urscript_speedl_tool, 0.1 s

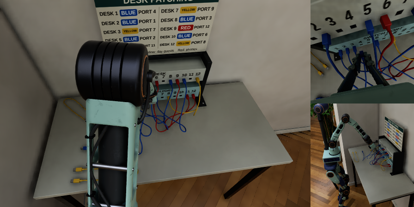R -46 689 581, -7 85 51, 99 0 14, 13. Base. Camera 820, 1 77 64, 100 -2 0

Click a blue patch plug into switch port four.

speedl(in_tool([-0.011, 0.003, 0.086, 0.00, 0.00, 0.00]), a=5)
rq_move(255)
set_base([0.000, 0.000, 0.00])
